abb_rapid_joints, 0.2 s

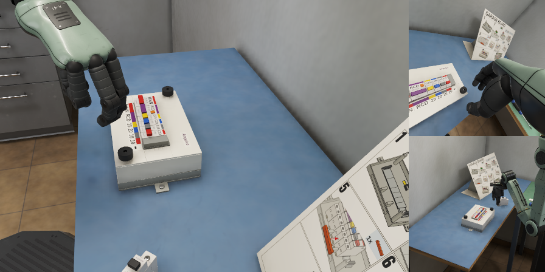R joints 77 -8 139 -15 -97 20, 127 -381 161, 0 0 -100, -23 -97 0, 45, tips 20 23 149, 31 87 150, 8 88 150, -13 48 79. Torso joints 741. Base. Camera -196 -732 451, 71 35 -61, 46 -89 3
MoveAbsJ [77.5,-8.0,138.7,-15.5,-96.5,19.5], vmax, fine, tool0;
g_MoveTo 45.3;
Set_thumb [19.6,23.2,148.9];
Set_index [31.2,87.4,149.8];
Set_middle [8.2,87.8,150.1];
Set_ring [-13.3,48.3,79.5];
Set_torso [740.6];
Set_base [0.0,0.0,0.0];

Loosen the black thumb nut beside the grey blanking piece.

MoveAbsJ [73.8,-5.2,129.8,-23.2,-94.6,32.6], vmax, fine, tool0;
g_MoveTo 36.3;
Set_thumb [19.6,28.2,148.9];
Set_index [31.2,82.5,149.8];
Set_middle [8.2,81.8,150.1];
Set_ring [-13.3,47.9,79.2];
